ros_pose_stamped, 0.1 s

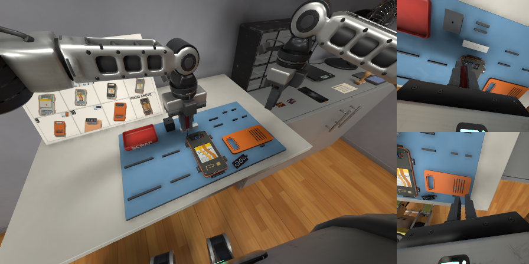R 407 -328 140, 0 0 -100, 50 -86 0, 11. L 444 -68 79, 1 1 -100, 20 -98 -1, 12. Base. Head -15 47. Camera 116 -20 406, 65 -17 -74, -26 -97 0
right_pose: {position: {x: 0.4072, y: -0.3279, z: 0.1403}, orientation: {x: 0.965, y: 0.261, z: -0.001, w: 0.000}}
right_gripper: {position: 0.0107}
left_pose: {position: {x: 0.4438, y: -0.0678, z: 0.0792}, orientation: {x: -0.995, y: -0.100, z: -0.004, w: 0.003}}
left_gripper: {position: 0.0121}
base: {forward: 0.0000, left: 0.0000, turn_left: 0.000}
head: {pan: -0.260, tilt: 0.828}

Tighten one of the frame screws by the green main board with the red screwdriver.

right_pose: {position: {x: 0.4072, y: -0.3277, z: 0.1400}, orientation: {x: 0.965, y: 0.261, z: -0.001, w: 0.000}}
left_pose: {position: {x: 0.4439, y: -0.0679, z: 0.0772}, orientation: {x: -0.989, y: 0.148, z: -0.001, w: -0.002}}
left_gripper: {position: 0.0000}
base: {forward: -0.0001, left: -0.0001, turn_left: 0.000}
head: {pan: -0.262, tilt: 0.828}
